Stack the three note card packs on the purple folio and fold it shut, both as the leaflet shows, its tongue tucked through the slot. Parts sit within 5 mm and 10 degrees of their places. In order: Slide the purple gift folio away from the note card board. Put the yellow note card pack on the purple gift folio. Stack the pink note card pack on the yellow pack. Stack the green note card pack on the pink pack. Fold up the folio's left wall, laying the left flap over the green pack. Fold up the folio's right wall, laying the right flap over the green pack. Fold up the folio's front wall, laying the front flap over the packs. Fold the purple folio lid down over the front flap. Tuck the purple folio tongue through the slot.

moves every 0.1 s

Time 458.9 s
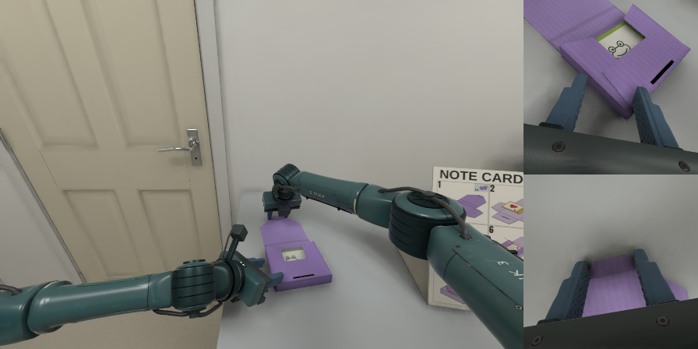C526 R511612398493590543599500516047e560552315 L505606337559556558571497430048e399574290

R500497501503500500500
R500493500505500501500
R500487499508500502500
R500484499511500502500
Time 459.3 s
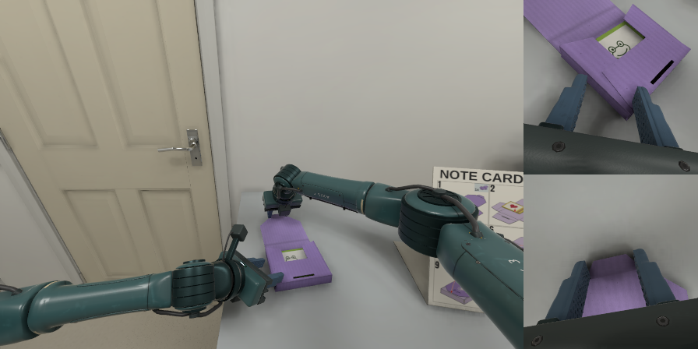C526 R511609397492586550599500516047e565550314 L505606337559556558571497430048e399574290

R501481497514500502500
R501478494516500503500e526485496
R502476491518500503500
R501474488520500503500
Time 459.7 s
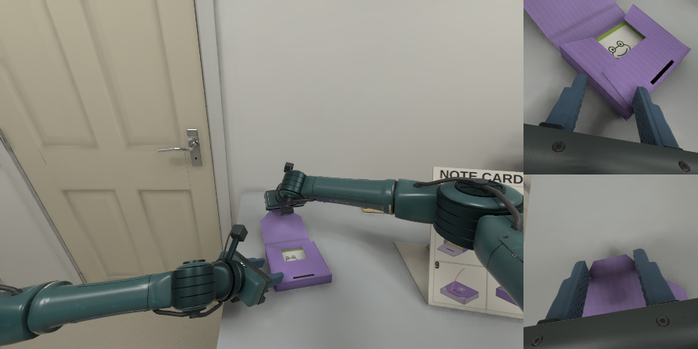C526 R512601396489574566599500516047e576545312 L505607337559556558571497430048e399574289

R502475486521500504500
R502476485520500504500
R502479485515500503500
R500487491
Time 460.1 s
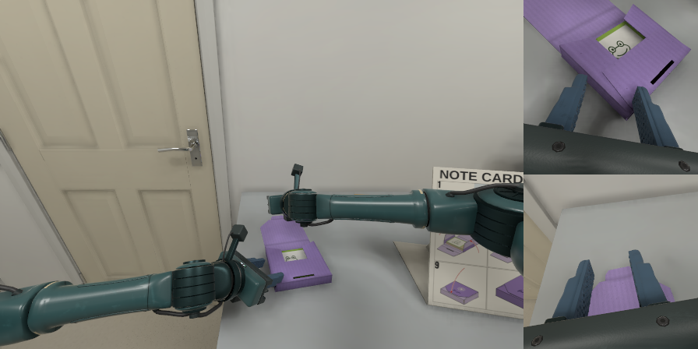C526 R513589388486549586599500516037e586546308 L505607337559556558571497430048e399574290

R500496498
R500500501500500500500
hold
hold
R500500500 L500500500500500500500
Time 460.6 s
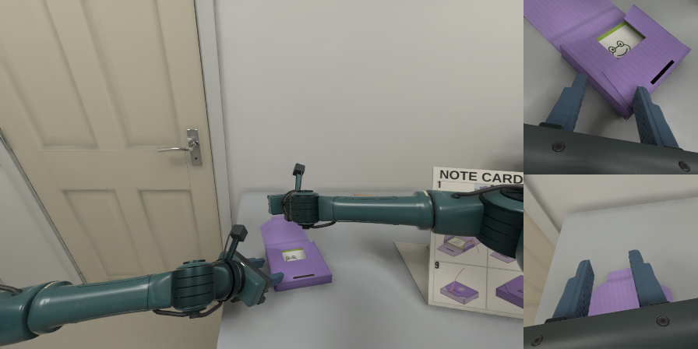C526 R513588388486548587599501516037e587546308 L505607337559556558571497430048e399574290

hold
hold
hold
hold
R500507504494500499520 L500503500500500502500
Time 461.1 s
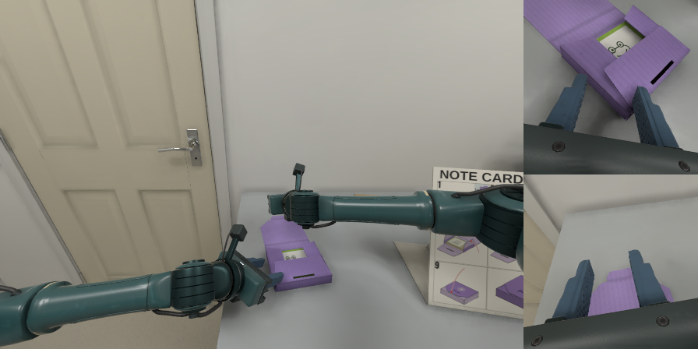C526 R513588388486548587599501516037e587546308 L505606337559556558571497430048e399574289

R499514509487500498500 L500505499500501503500
R498520512481500497500
R498523514477500496500
R498524514475500496500 L500505500
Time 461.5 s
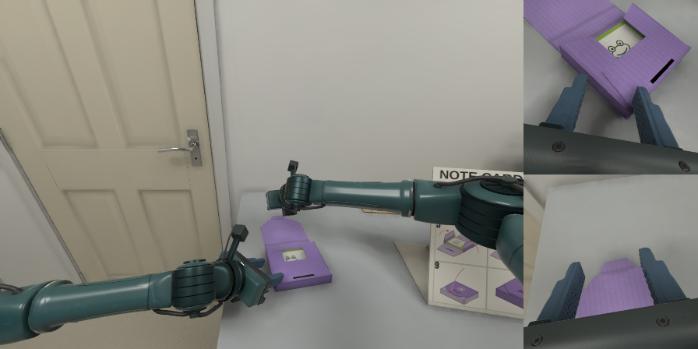C526 R512596393489569571599500516057e579544311 L505607337559557557571498429048e399574290

R498523513476500497500
R498526510479499497500
R498527508483499498500
R499524505490500499500
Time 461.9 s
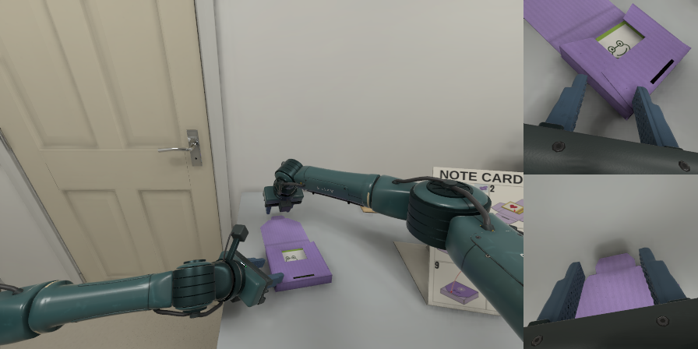C526 R511607397491588546599501516057e564548315 L505607337559557557571498429048e399574290

R500519502496500499500
R501514501
R501509501500500500500
hold
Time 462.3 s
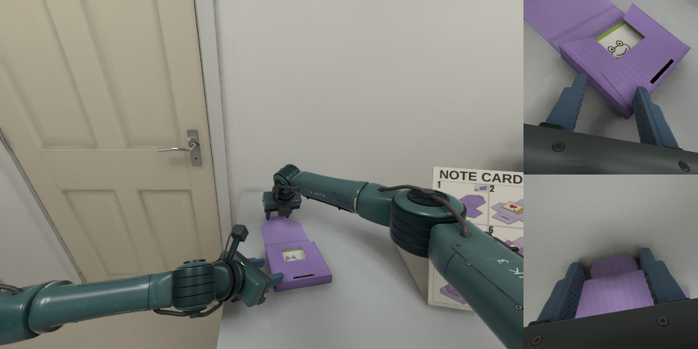C526 R511612398492590543599501516057e560551315 L505607337559557557571498429048e399574290

hold
R501504501500500500482
hold
R500503501
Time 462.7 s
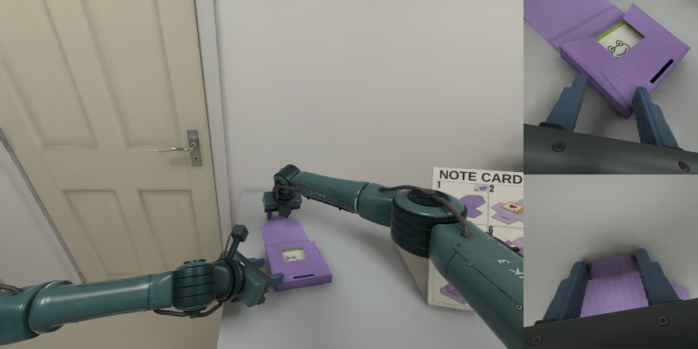C526 R511612398492590544599501516047e560551315 L505607337559557557571498429048e399574290

hold
hold
R500503500
hold
R500503500499500500504
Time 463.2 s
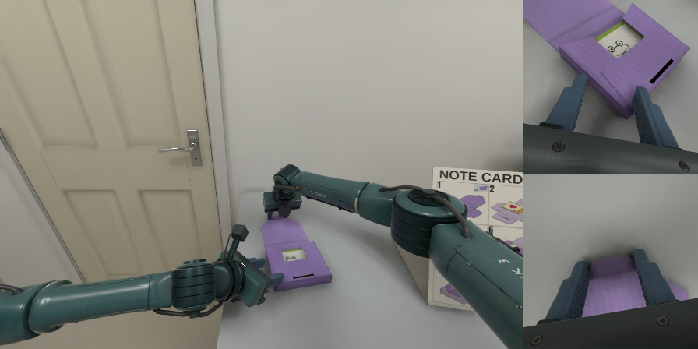C526 R511612398492590544599501516047e561551315 L505607337559557557571498429048e399574290

hold
hold
hold
R500498500503500500500
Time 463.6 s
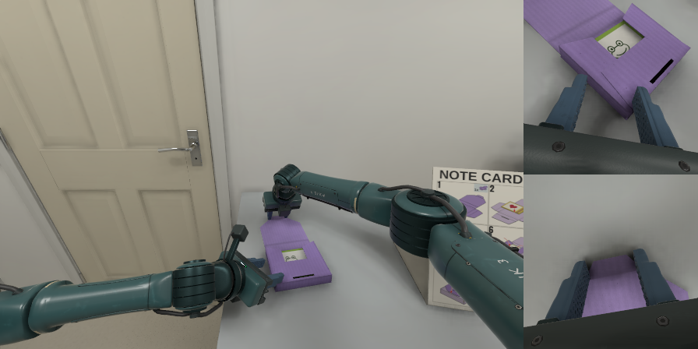C526 R511612398492590543599501516047e560551315 L505607337559557557571498429048e399574290

R500493500506500501500
R501487499508500501500
R501484498510500502500
R501481497514500502500
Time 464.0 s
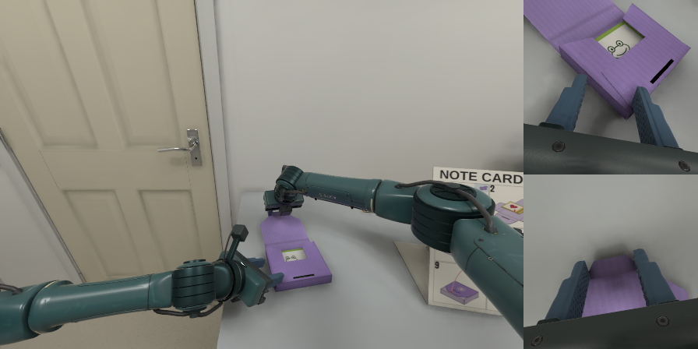C526 R511606397490582556599501516047e568548314 L505607337559557557571498429048e399574290

R502478495517500502500e526485495
R502475491518500503500e526485494
R502474489520500503500
R502475486520500503500
